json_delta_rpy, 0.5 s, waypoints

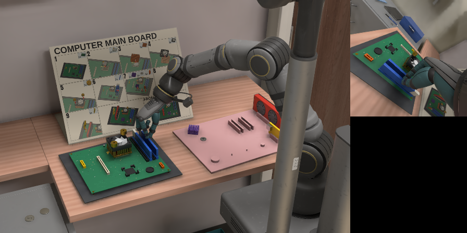R 418 303 931, 0 0 -100, 0 100 0, 0, tips 13 34 104, 14 43 105, 5 37 60. Base. Camera -859 780 1831, 78 -34 -52, -40 -92 1

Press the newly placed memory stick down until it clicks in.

{"arm": {"position": {"x": 0.1, "y": -0.1, "z": -6.9}, "rotation": {"roll": 0.0, "pitch": 0.4, "yaw": -0.1}, "thumb": {"thumb_x": 0.7, "thumb_y": 7.4, "thumb_z": -2.4}, "index": {"index_x": 1.9, "index_y": -7.7, "index_z": -2.9}, "middle": {"middle_x": 0.0, "middle_y": 0.1, "middle_z": -4.1}}, "base": {"forward": 0.0, "left": 0.1, "turn_left": 0.0}}
